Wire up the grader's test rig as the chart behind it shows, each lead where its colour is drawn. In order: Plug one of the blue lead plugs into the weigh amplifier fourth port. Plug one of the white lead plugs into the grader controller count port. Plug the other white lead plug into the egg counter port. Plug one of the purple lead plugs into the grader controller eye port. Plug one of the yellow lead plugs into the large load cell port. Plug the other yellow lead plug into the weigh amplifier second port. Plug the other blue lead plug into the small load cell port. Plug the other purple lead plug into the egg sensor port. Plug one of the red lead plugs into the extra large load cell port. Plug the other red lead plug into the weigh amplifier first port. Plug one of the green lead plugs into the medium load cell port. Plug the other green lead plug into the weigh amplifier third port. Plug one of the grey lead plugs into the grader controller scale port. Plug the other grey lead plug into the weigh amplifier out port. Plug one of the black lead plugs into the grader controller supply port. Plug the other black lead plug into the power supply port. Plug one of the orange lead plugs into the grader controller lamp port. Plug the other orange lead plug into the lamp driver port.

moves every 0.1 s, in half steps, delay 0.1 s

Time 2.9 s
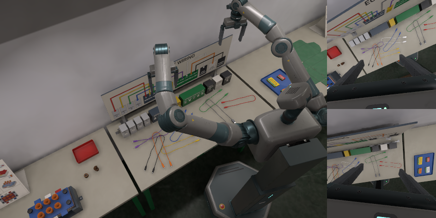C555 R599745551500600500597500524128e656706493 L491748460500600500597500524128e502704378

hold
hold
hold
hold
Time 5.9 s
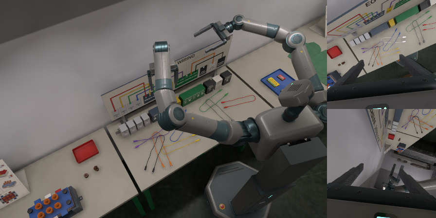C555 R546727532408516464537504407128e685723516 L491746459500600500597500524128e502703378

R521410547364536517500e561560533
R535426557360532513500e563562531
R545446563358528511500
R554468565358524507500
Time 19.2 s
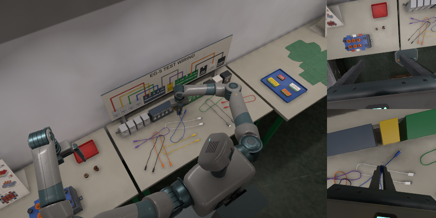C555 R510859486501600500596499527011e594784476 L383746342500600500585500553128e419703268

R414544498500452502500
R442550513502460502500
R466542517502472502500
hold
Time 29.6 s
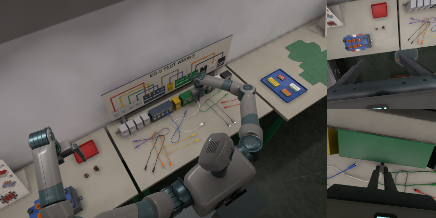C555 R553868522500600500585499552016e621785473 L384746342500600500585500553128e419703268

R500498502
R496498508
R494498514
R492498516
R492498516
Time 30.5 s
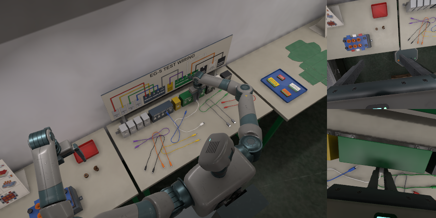C555 R551868526501600500585499552016e616785474 L384746342500600500585500553128e419703268

R487498522
R489498522
R492498516
hold
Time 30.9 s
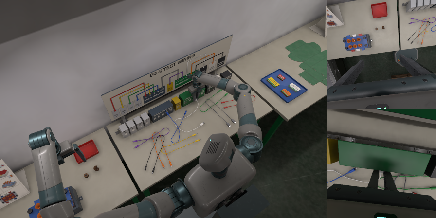C555 R550868527501600499585499552016e614785475 L384746342500600500585500553128e419703269

hold
hold
R498498506
R504498498
R504498496
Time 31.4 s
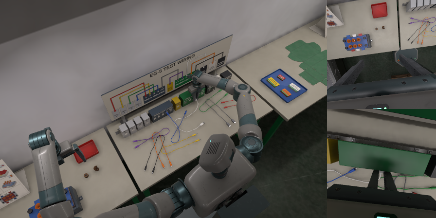C555 R550868527501600499585499552016e614785475 L384746342500600500585500553128e419703269

hold
hold
hold
hold
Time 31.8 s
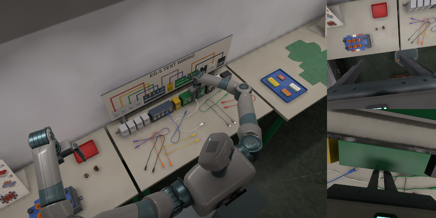C555 R550868527501600500585499552016e616784475 L384746342500600500585500553128e419703268

hold
R502498496500500500510
hold
hold
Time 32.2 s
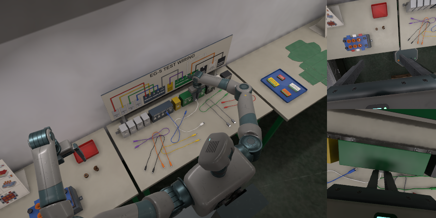C555 R551868527501600501585499552026e616784474 L384746342500600500585500553128e419703268

hold
hold
hold
hold
R506476492
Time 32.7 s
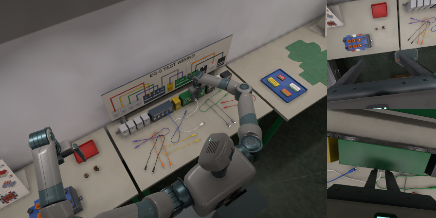C555 R551868527501600500585499552026e616784474 L384746342500600500585500553128e419703268

R512456480500502502500
R525444451500510502500
R536450417500522500506
R535466387500548500500
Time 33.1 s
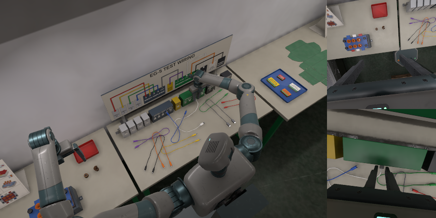C555 R553862522500600501587500550026e624781473 L384746342500600500585500553128e419703268

R525480371498572500507e568492482
R513492364498592500500e554496483
R505498364498602500505
R501502364498604500500
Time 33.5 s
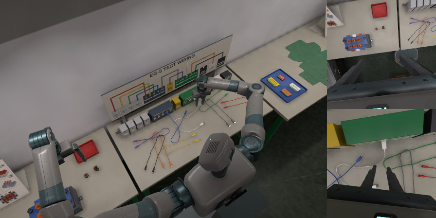C555 R556859502500600501599499512043e635780470 L384746342500600500585500553128e419703268

R501502366498606502500
R503510376498606502504
R503522390498606502500
R502536416498594500503e504526494
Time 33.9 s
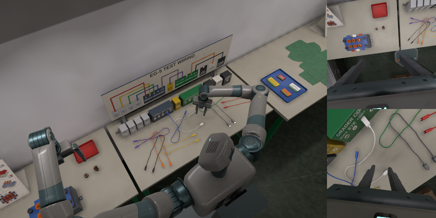C555 R556860481500600501589500454047e640783468 L384746342500600500585500553128e419703268

R501544444498578500500e498526496
R501540470498556500500e496520498
R500526486
hold
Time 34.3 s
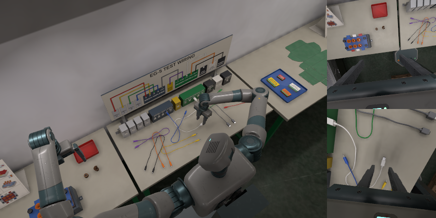C555 R556866472501600500562500421050e640787467 L384746342500600500585500553128e419703268

R502502498
hold
hold
R510518502500500500482
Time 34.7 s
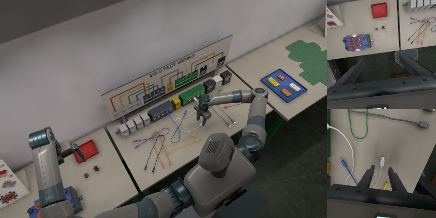C555 R556867472501600500559500420050e640787467 L384746342500600500585500553128e419703268

R516536504500500500474
R518550506
R514550504
R510542504
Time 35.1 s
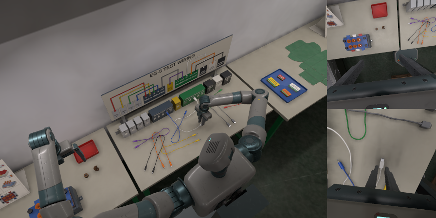C555 R558873473501600500559499420024e641790466 L384746342500600500585500553128e419703268

R504534500
R502520500
hold
hold
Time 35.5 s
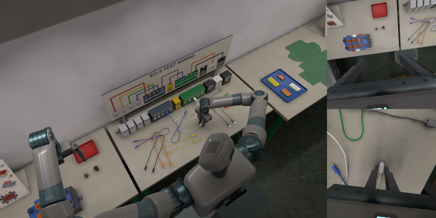C555 R559878473501600500559499420024e641792465 L384746342500600500585500553128e419703268

hold
R502498498500500502477
hold
hold
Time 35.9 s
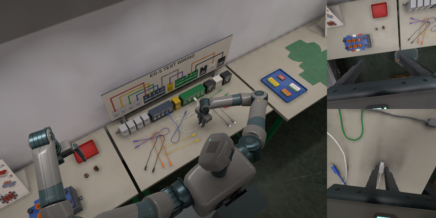C555 R559878473500600500559500420016e641792465 L384746342500600500585500553128e419703268

hold
R502494500
R502476500500498500500
R502452500500492500500
R504420504500476500500
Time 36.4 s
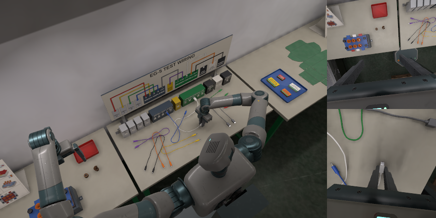C555 R559877473500600500560500420016e642790465 L384746342500600500585500553128e419703268

R510400512500458500500e510450506
R523406543500442500500e520444502
R540430575500436498500
R554460601500434498500
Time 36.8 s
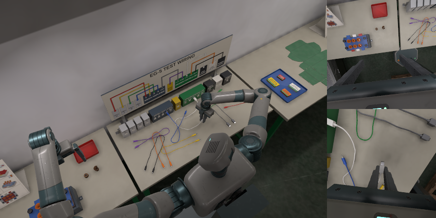C555 R560862477500600500577500436016e645782466 L384746342500600500585500553128e419703268

R561482615500438500500
R563494620500440500500
R563496622502440500500
R561496621502440500500
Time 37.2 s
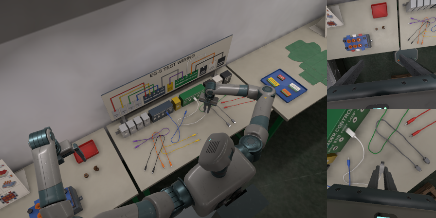C555 R570859496500600499594499467016e648780464 L384746342500600500585500553128e419703268

R561498621502440500500
R563498622502442500500e484492510
R563500622502442500500e478494511
R561502621502440500500e464498517
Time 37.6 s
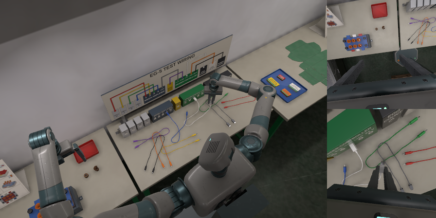C555 R580859516500600499600500500016e647779465 L384746342500600500585500553128e419703268

R555506617502440500500e451506521
R541522609504440498500e439514523
R526538595504444498500e427520526
R508548572504452498500
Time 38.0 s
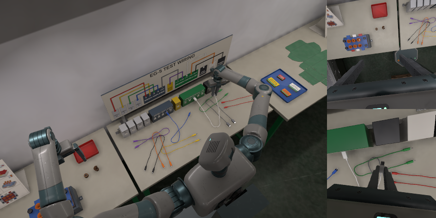C555 R589861535500600499594501533016e638780469 L384746342500600500585500553128e419703268

R497546550502462498500
R493532526
R496516510502488500500
hold
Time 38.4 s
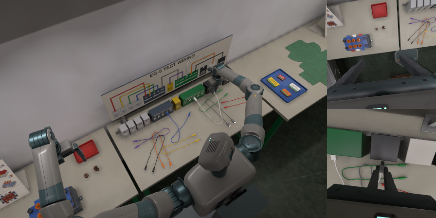C555 R589868544501600500586500551016e630783471 L384746342500600500585500553128e419703268

hold
hold
hold
hold
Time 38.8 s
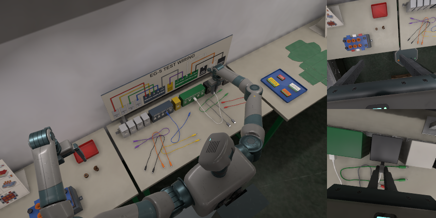C555 R589868544500600500585500552016e631783471 L384746342500600500585500553128e419703268

hold
R498498498
hold
hold
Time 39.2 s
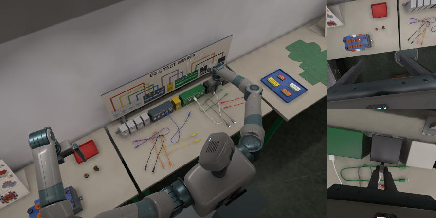C555 R588868544500600500585500552016e630783471 L384746342500600500585500553128e419703268

hold
R496498506
R494498512
R490498516
R492498516
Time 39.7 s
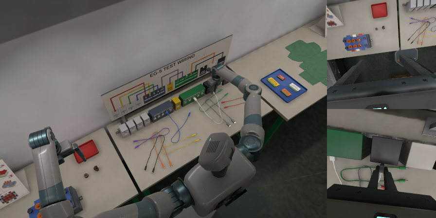C555 R588868545500600500585500552016e627784472 L384746342500600500585500553128e419703268

R492498514
R492498514
R490498516
R490498518
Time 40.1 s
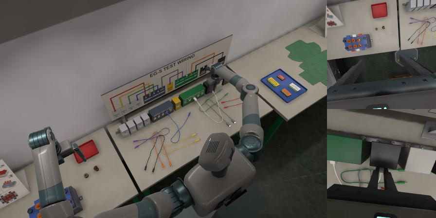C555 R586868547500600500585500552016e623784473 L384746342500600500585500553128e419703268

R488498520
R487500522
R488500520
hold
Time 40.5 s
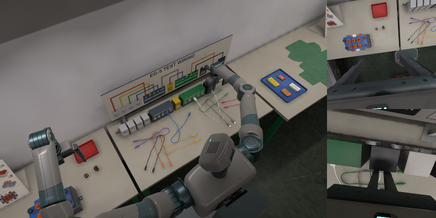C555 R586868549501600498585500552016e619785474 L384746342500600500585500553128e419703269

hold
hold
hold
R498500506
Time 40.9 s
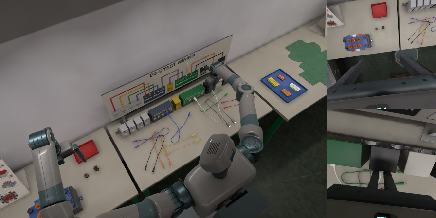C555 R586868549501600498585500552016e618785474 L384746342500600500585500553128e419703269

R502500498
R502500496
hold
hold
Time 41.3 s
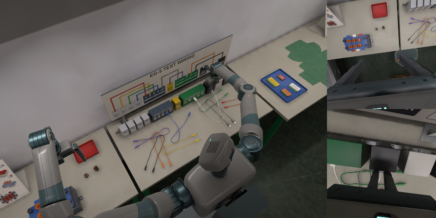C555 R586868549501600500585500552016e622784473 L384746342500600500585500553128e419703269

hold
hold
hold
R500498496
hold
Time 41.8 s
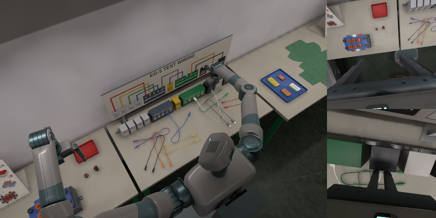C555 R586868549500600500585500552016e623784473 L384746342500600500585500553128e419703268

R502498494
hold
hold
hold
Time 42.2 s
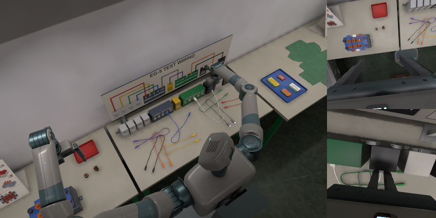C555 R586868549500600501585500552016e623784473 L384746342500600500585500553128e419703268

hold
R502496496500500500500
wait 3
R502496496500500500510
hold
hold
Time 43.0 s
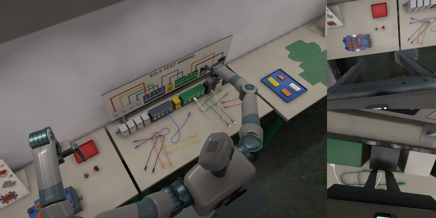C555 R586868548500600501585500552026e624784473 L384746342500600500585500553128e419703268

hold
hold
hold
hold
hold
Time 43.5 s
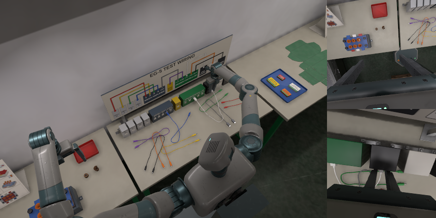C555 R586868548500600501585500552026e624784473 L384746342500600500585500553128e419703268

R506476490
R511456476
R513446444500496500500
R508450414498490500500
R474466399498482500500
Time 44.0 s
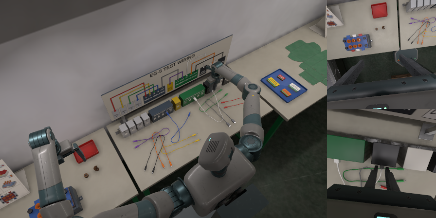C555 R587862543500600501585499553026e634781470 L384746342500600500585500553128e419703268

R432480398498474500503
R398492404498468500500e494498502
R382498407498466500504e470500511
R378498411498466500500e460502513
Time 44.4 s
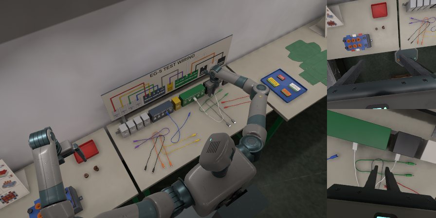C555 R576859528500600501576499565026e637780469 L384746342500600500585500553128e419703268

R380498411498464500505e448504517
R380498411498464502500
R382498411500464502500
R382498411500466502500
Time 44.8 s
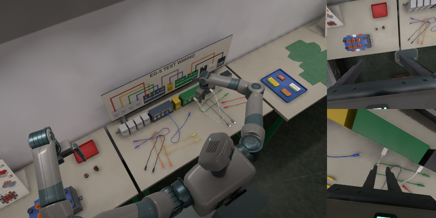C555 R556859514500600501562499579031e629781472 L384746342500600500585500553128e419703268

R380498411500466500500
R380498411498466500500e414508516
R380498411498466500504e404504516
R382498413498466500500
